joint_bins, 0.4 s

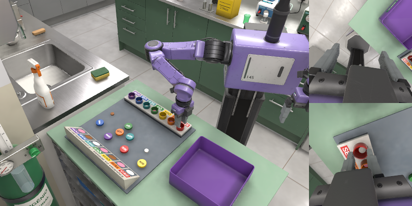R joints 131 102 46 136 -60 -115 27, 336 -356 962, -1 0 -100, 75 -66 0, 30. L joints 155 2 37 82 12 -95 65, 487 44 1206, 0 0 -100, 0 -100 0, 94. Torso joints 780. Base. Camera 1191 -340 1845, -73 -12 -67, -17 98 1

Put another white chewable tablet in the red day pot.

128 127 128 126 128 129 127 81 128 128 128 128 128 128 128 255 128 128 128 128
